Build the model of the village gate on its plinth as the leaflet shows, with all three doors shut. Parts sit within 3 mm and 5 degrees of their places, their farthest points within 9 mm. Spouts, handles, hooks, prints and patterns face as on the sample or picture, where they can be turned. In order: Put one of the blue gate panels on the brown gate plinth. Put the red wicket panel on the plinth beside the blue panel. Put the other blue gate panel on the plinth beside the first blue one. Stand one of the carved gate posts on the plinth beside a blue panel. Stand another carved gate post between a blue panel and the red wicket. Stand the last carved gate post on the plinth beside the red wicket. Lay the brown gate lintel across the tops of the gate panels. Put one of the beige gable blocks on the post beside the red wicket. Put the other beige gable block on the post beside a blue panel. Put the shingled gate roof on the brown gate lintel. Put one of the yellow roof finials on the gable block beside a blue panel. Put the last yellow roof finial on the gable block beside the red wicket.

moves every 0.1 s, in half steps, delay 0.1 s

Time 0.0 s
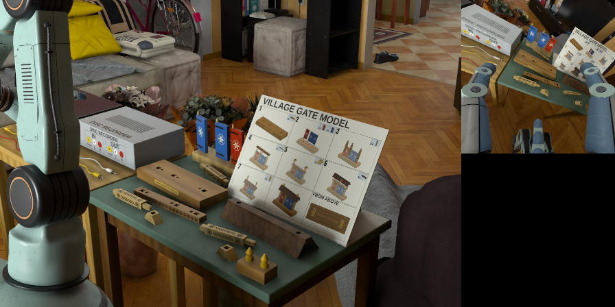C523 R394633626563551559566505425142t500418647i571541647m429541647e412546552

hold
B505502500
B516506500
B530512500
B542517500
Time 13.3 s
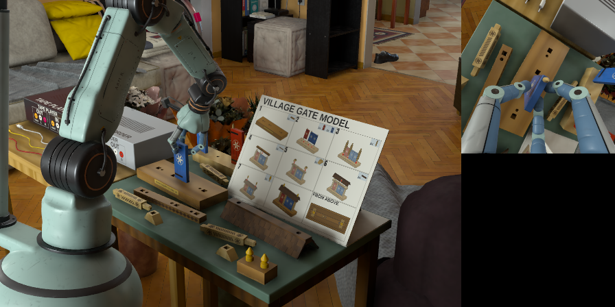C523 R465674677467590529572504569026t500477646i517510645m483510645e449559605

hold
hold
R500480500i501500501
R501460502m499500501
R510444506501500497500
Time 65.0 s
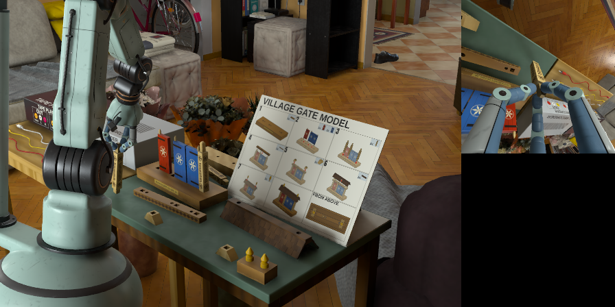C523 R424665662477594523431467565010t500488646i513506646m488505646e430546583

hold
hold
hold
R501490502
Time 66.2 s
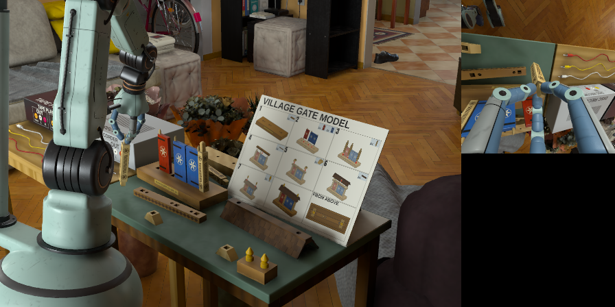C523 R429659666480596519480477595010t500488646i513506646m488505646e430547585

R517494513483572507500
R516494512483572507500
R517494513482574506500
R515496514482574506500
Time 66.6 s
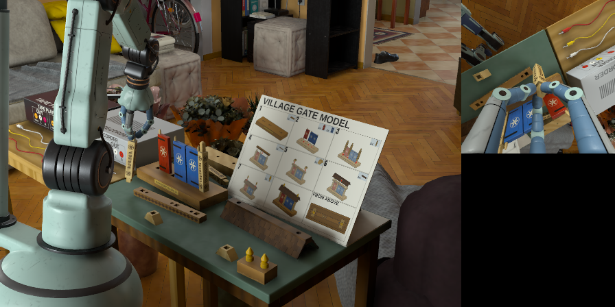C523 R433658669485598515541492591010t500488646i513506646m488505646e431548588

R514496513484574505500
R516494512486574504500
R516494512485574502500
R516496512487574501500
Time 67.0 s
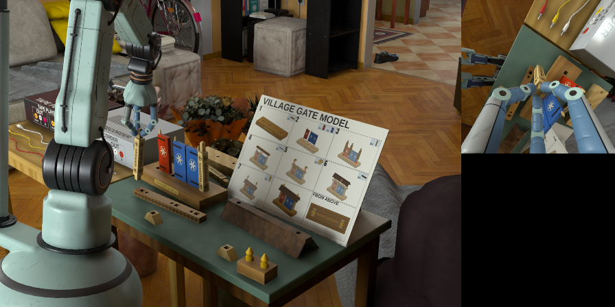C523 R436657671488599512579502561010t500488646i513506646m488505646e432549591

R515496514488574500500
R514494513488574500500
R517494513488576500500
R517496513490576499500
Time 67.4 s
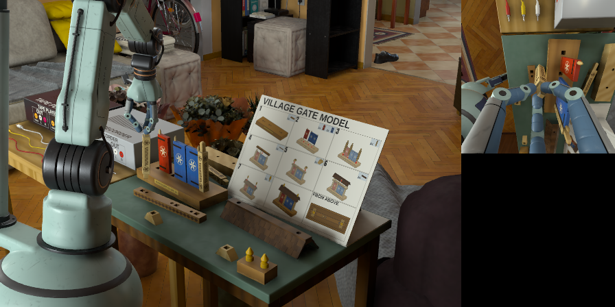C523 R440656674493599507599506509010t500488646i513506646m488505646e432550595

R518496515492574498500
R518496515492574498500
R521496516492574498500
R521498516493570495500
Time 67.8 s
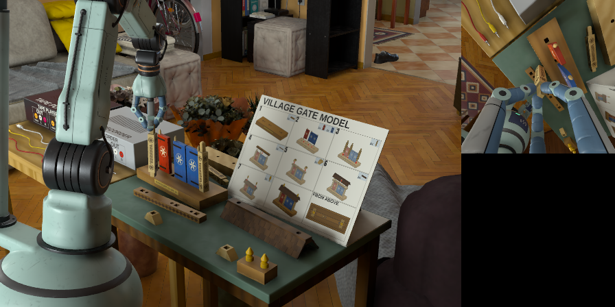C523 R444655677497600504589505454010t500488646i513506646m488505646e433552599

R522498518495560496500
R523502519496538498500
R523506519
R514504513
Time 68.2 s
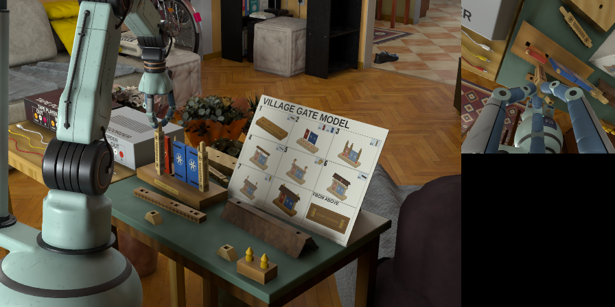C523 R449655681499600501567501426010t500488646i513506646m488505646e434554604

hold
hold
hold
R500500500
